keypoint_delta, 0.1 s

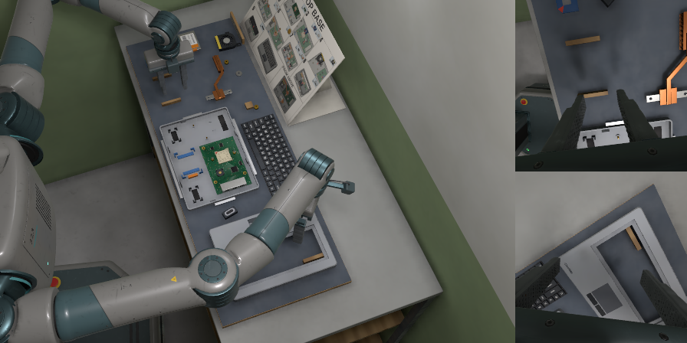R 143 1539 703, 0 100 0, -35 0 -94, 128. L -227 1586 1139, 0 100 0, 94 0 34, 50. Base. Camera 2510, 1 88 48, 100 -1 0

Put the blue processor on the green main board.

R500500500 L464500558495501500503500503 B500500500
